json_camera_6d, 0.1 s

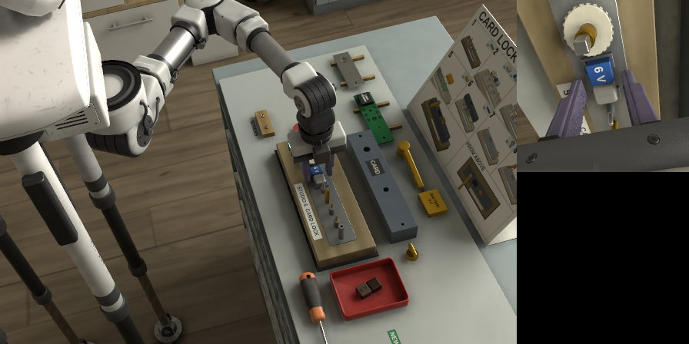R 127 0 1402, 10 63 77, 97 -24 8, 38. Base. Camera 2013, -10 -63 -77
{"arm": {"position": [0.127, 0.000, 1.402], "rotation": [-0.236, -0.734, 0.636, 0.967, -0.242, 0.080], "gripper": 0.038}, "base": [0.000, 0.000, 0.000]}

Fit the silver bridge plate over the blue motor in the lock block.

{"arm": {"position": [0.128, -0.034, 1.383], "rotation": [-0.245, -0.732, 0.636, 0.965, -0.250, 0.084], "gripper": 0.041}, "base": [0.000, 0.000, 0.000]}
